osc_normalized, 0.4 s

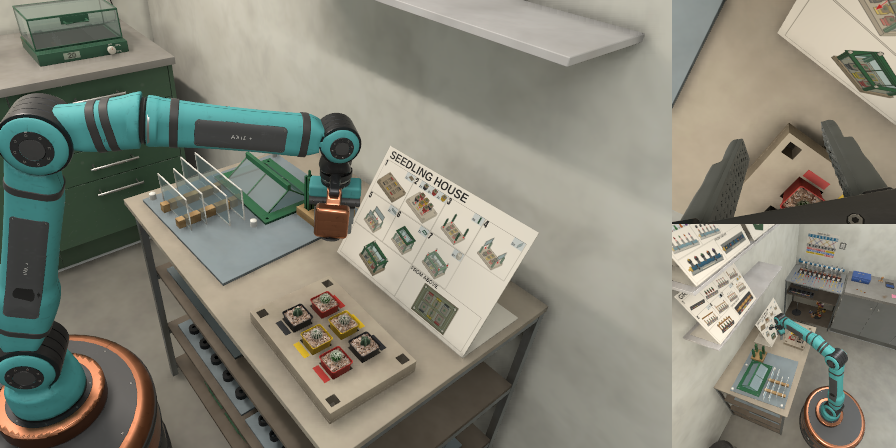R 651 -416 144, 0 -1 -100, 66 -75 0, 59. Base. Camera -60 -1062 865, 60 54 -60, 69 -72 4

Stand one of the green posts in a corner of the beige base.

[0.234, 0.291, 0.060, -0.002, -0.005, 0.423, -0.07, 0.000, 0.000, 0.000]
